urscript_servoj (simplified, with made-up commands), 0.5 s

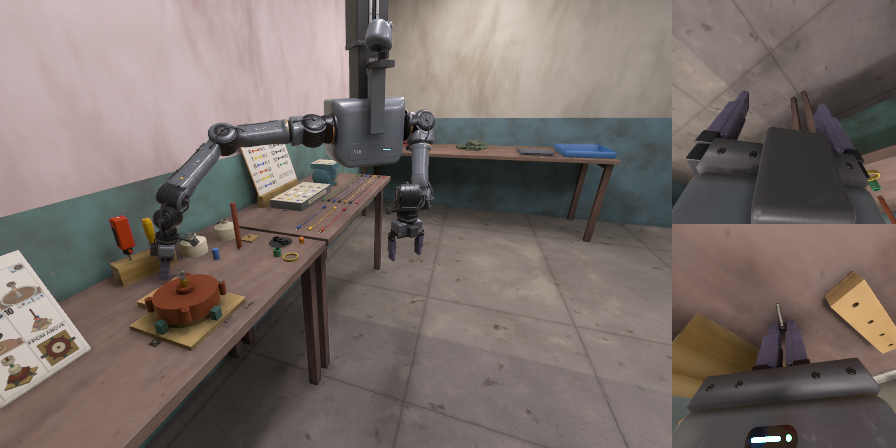R joints 51 93 -94 61 -44 8 148, 219 -847 815, 4 -26 -97, 99 15 0, 11. L joints 24 -10 -41 89 21 -115 26, 461 -44 867, 0 0 -100, 7 -100 0, 94. Torso joints 407. Base. Camera 1300 -553 1374, -88 28 -38, 31 95 -3
right: servoj([0.8954, 1.6232, -1.6350, 1.0573, -0.7680, 0.1471, 2.5838])
right: rq_move(224)
left: servoj([0.4261, -0.1671, -0.7114, 1.5553, 0.3695, -2.0082, 0.4452])
left: rq_move(0)
set_torso([0.407])
set_base([0.000, 0.000, 0.0000])

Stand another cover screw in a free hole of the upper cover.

right: servoj([0.9207, 1.6622, -1.5850, 1.0877, -0.8370, 0.1245, 2.5502])
right: rq_move(255)
left: servoj([0.4261, -0.1684, -0.7119, 1.5541, 0.3699, -2.0075, 0.4458])
set_base([0.000, 0.000, 0.0003])
